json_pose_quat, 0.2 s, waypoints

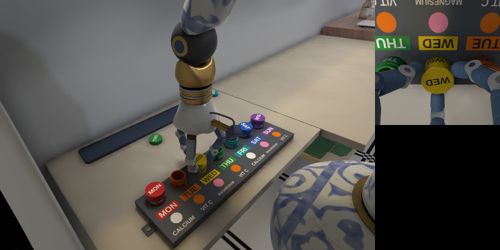R 405 80 49, 0 0 -100, 50 86 0, 37, tips 0 -27 146, 24 13 147, -22 13 146. Base. Camera 132 347 395, 62 -55 -56, -69 -72 -5
{"arm": {"position": [0.405, 0.080, 0.049], "rotation": [0.002, 0.261, 0.965, 0.000], "gripper": 0.037, "thumb": [0.000, -0.027, 0.146], "index": [0.024, 0.013, 0.147], "middle": [-0.022, 0.013, 0.146]}, "base": [0.000, 0.000, 0.000]}

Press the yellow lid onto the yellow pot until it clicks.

{"arm": {"gripper": 0.045, "thumb": [0.000, -0.032, 0.146], "index": [0.028, 0.016, 0.147], "middle": [-0.027, 0.016, 0.146]}}
